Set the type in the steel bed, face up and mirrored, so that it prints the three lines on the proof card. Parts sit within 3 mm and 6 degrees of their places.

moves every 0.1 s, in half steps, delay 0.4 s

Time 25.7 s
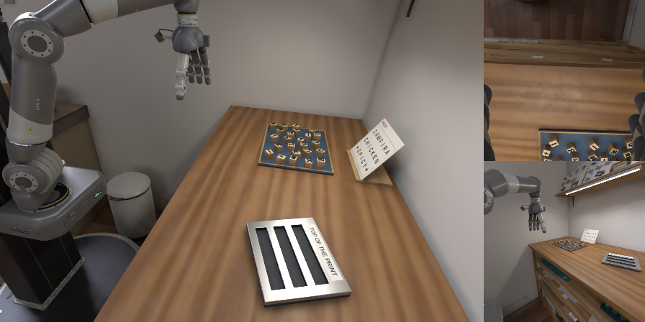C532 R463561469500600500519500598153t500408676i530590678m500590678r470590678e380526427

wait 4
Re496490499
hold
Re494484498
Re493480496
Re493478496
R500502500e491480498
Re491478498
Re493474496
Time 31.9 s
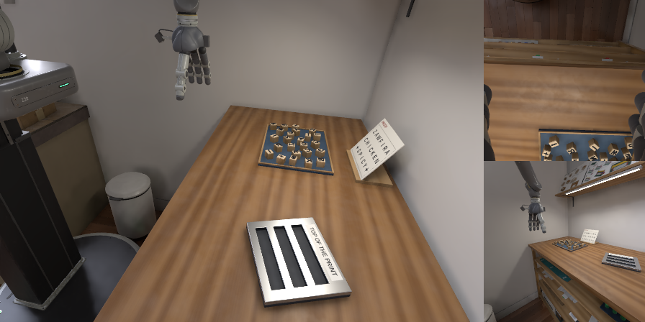C532 R463561469500600500519500598153t500408676i530590678m500590678r470590678e394434428

hold
hold
B500500502
B500500511
B500500526
B500500541
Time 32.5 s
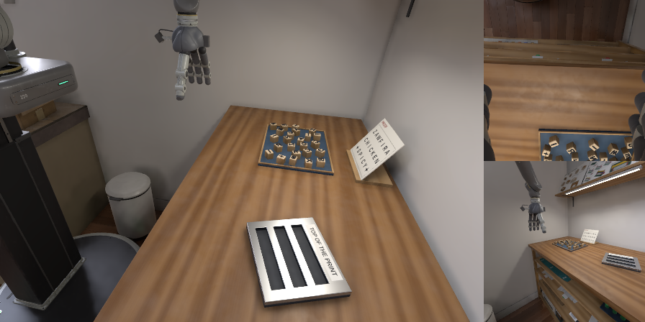C532 R463561469500600500519500598153t500408676i530590678m500590678r470590678e395433429

R497498503 B501500552
B501500561
R499500502 B500500567
B500500570
B501500570
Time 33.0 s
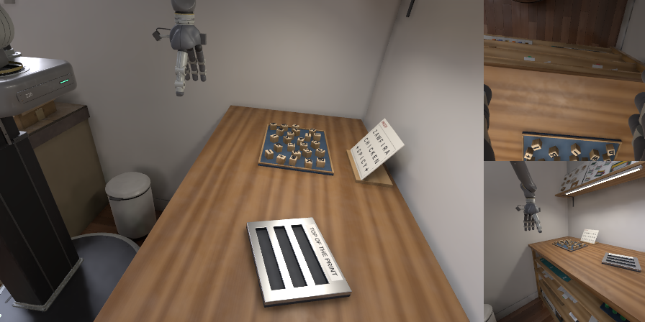C532 R458561481500600500510500600153t500408676i530590678m500590678r470590678e395433433

B501500566
B500500558
B500500547
B500500535
R504500498 B500500521
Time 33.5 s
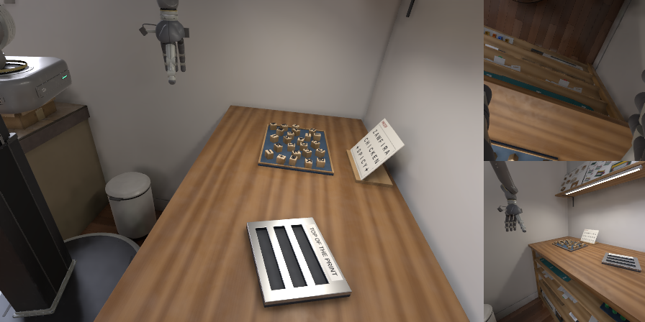C532 R439561511500600500483500599153t500408676i530590678m500590678r470590678e390433448

B502500507
R503500497 B509500498
B521500493
B534500490
B545499487
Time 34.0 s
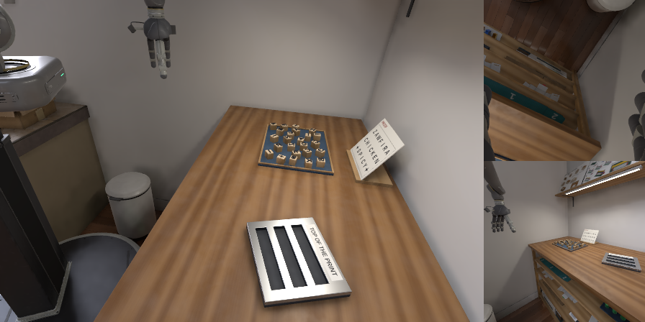C532 R426561525500600500470500595153t500408676i530590678m500590678r470590678e385433457

B553499485
B559499486
B560499486
B559499485
B555499486
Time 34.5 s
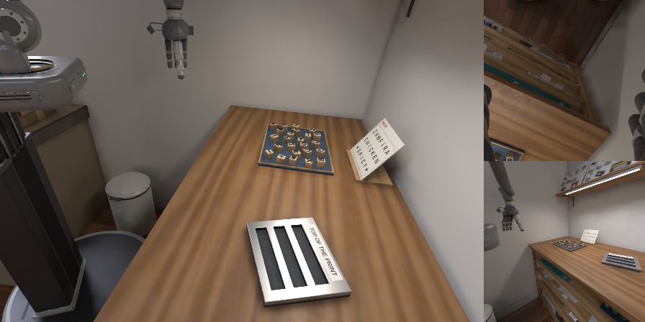C532 R446561526500600500473500596153t500408676i530590678m500590678r470590678e400433459

B548499487
B538500490
B526500494
B513500496
hold
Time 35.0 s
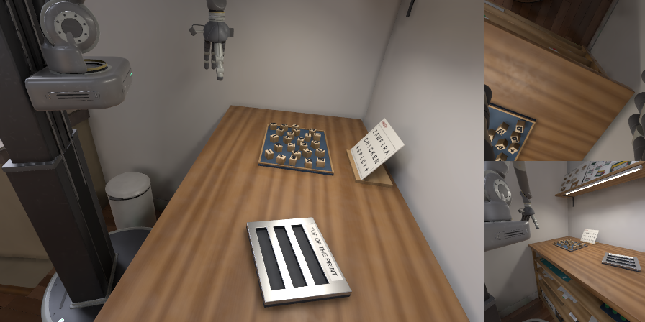C532 R483562528500600500479500598153t500408676i530590678m500590678r470590678e433433464

hold
hold
hold
hold
hold
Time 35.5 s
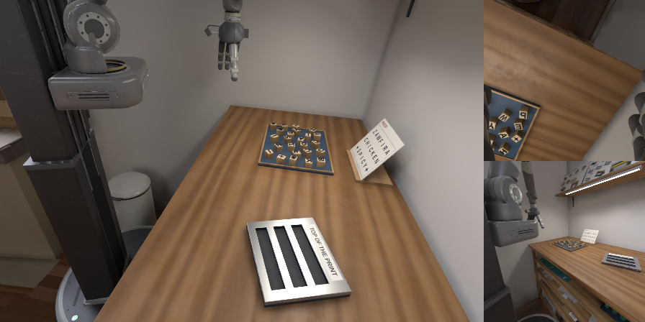C532 R493561528500600500481500598153t500408676i530590678m500590678r470590678e446433465

hold
Ri500503499r500503499
Ri500513494r500513494
Ri500520490r500520490
Ri500528482r500528482
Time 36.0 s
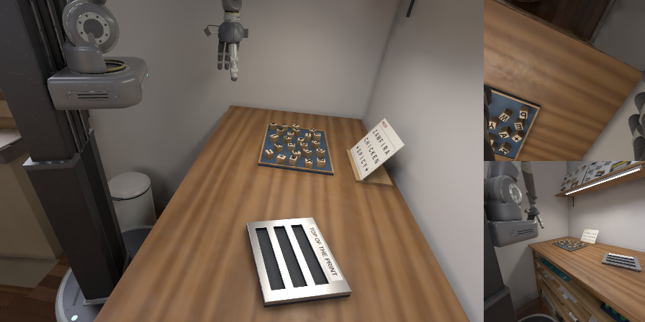C532 R493561528500600500481500598153t500408676i530590678m500590678r470590678e446433465

Ri500522485r500522485
Ri500515489r500515489
Ri500507494r500507494
hold
Rt500501500i500501499m500499500r500501499
R501502498t500509500m500491500
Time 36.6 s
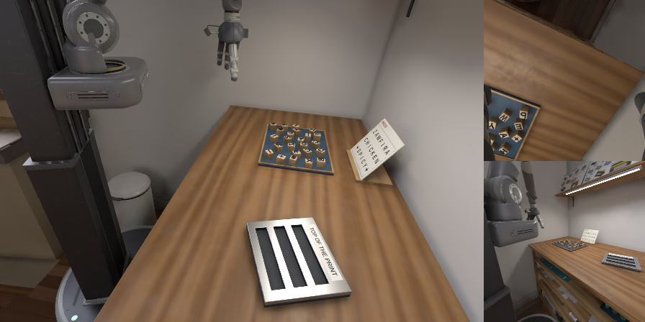C532 R493561528500600500481500598153t500407676i530617663m500590678r470617663e446433465

R505504497t500512500m500488500
R518510492500498500500t500511500m500489500
R532516488500494500500t500509499m500490499
R544522483502492501500t500508499m500489499
R554528478503492500500t500507500m500489500
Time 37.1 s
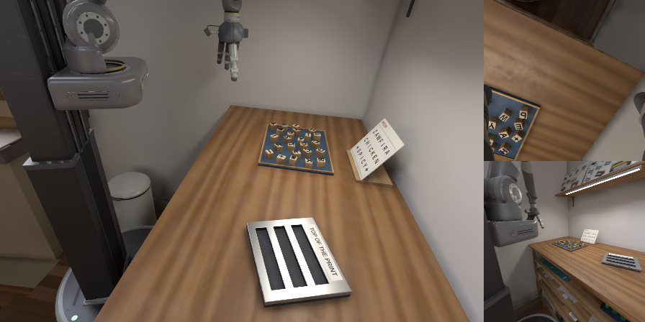C532 R494562528500600500481500598153t500410676i530622660m500587679r470622660e446433465

R559528475503490500500t500507500m500488500
R560528473500490500500t500507500m500487500
R559528475500490500500t500507500m500488500
R559528475503490500500t500508500m500488500
R560528473503490500500t500508499m500488500
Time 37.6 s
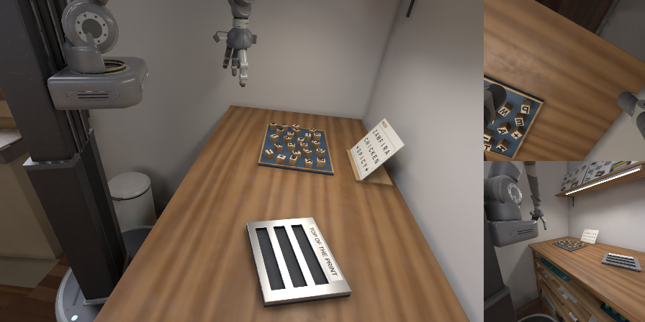C532 R503567524500600501475499597121t500425676i530623659m500569678r470623659e453436465

R560528473501492498500t500509500m500488500
R561528476501492498500t500510500m500488500
R561528476501490498500t500510500m500488500
R559528475501490498500t500510500m500488500
R560528473503490500500t500509500m500488500
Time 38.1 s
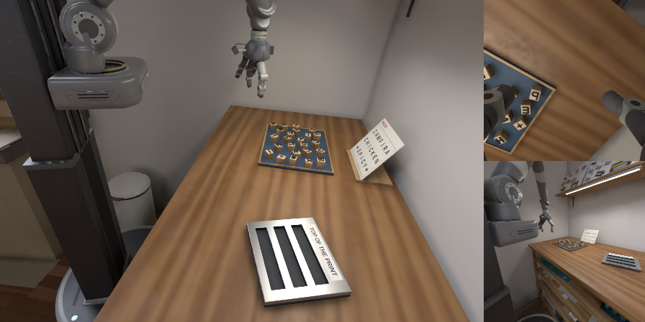C532 R520575517499600502466498594093t500434676i530623659m500551678r470623659e465444463

R559528475502490501500t500511500m500489500
R559528475500490500500t500512500m500495500
R561528476501492498500t500512500m500496500
R561528476501492498500t500512500
R559528475501490498500t500512500m500498500
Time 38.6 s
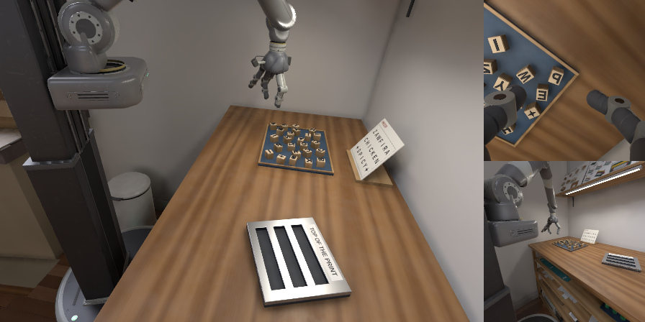C532 R537583510498600503457496590063t500447676i530623659m500533678r470623659e476453460

R556528475503490500500t500512500
R550528479501492498500t500502499i500501499m500495499r500501499
R538528483500494500500t500504500i500502498m500499500r500502498
R523526491t500503499m500497499
R511524496t500504499i500499500m500497499r500499500
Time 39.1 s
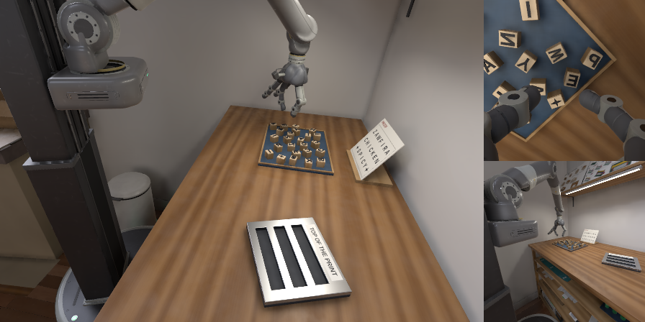C532 R554591503497600504449495586040t500463676i530623659m500526678r470623659e487465457

R503518500t500501500i500503497m500501500r500503497
R500510500t500502500i500505496m500503501r500505496
Ri500505496r500505496
Ri500505496r500505496
R500500500
